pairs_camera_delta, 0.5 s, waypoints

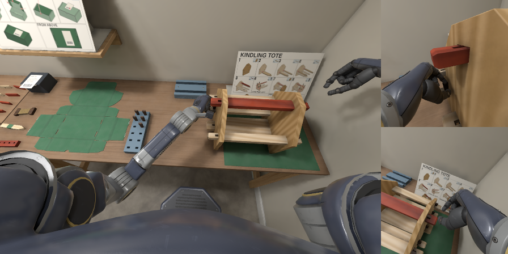R 466 -129 460, -34 45 83, 7 -87 50, 7, tips 15 31 125, 15 62 125, 6 44 74, -10 40 66, -21 39 59. L 115 -96 687, 63 16 76, -7 99 -16, 6, tips 15 -31 124, 15 -63 125, 6 -43 71, -10 -42 63, -21 -39 58. Base. Head 4 60. Camera 1535, 0 -50 -87

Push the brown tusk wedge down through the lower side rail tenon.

R: position x=+0 y=-1 z=+2 rotation rx=-0.1 ry=+0.0 rz=+0.0 grip=-1 thumb thumb_x=+0 thumb_y=+0 thumb_z=+0 index index_x=+0 index_y=+1 index_z=+0 middle middle_x=+0 middle_y=+0 middle_z=+0 ring ring_x=+0 ring_y=+0 ring_z=+0 little little_x=+1 little_y=+0 little_z=-1 | L: position x=+0 y=+2 z=+6 rotation rx=-0.5 ry=-0.3 rz=+0.1 grip=-1 thumb thumb_x=+1 thumb_y=+0 thumb_z=+0 index index_x=+0 index_y=+1 index_z=+0 middle middle_x=+0 middle_y=+0 middle_z=+1 ring ring_x=+0 ring_y=+1 ring_z=+2 little little_x=+0 little_y=+0 little_z=+1 | base forward=+0 left=+0 turn_left=+0.0 | head pan=-0.2 tilt=-0.1
